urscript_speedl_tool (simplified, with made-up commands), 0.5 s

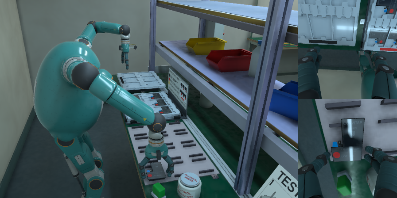R 40 687 810, 2 100 0, 98 -2 20, 86, tips 0 -52 146, 12 51 146, -12 51 147. L -155 498 1720, 0 100 1, 23 1 -97, 126, tips 0 76 146, 12 -74 147, -12 -74 147. Base. Camera 709, 1 40 91, 100 -1 0

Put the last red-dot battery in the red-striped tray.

right: speedl(in_tool([0.001, -0.003, 0.002, 0.00, 0.00, 0.00]), a=5)
right: rq_move(101)
right: set_thumb([0.000, 0.010, 0.000])
right: set_index([0.000, -0.010, 0.000])
right: set_middle([0.000, -0.011, 0.000])
left: speedl(in_tool([0.000, 0.000, 0.000, 0.00, 0.00, 0.00]), a=5)
left: rq_move(0)
left: set_thumb([0.000, 0.000, 0.000])
left: set_index([0.000, 0.000, 0.000])
left: set_middle([0.000, 0.000, 0.000])
set_base([0.000, 0.000, 0.000])
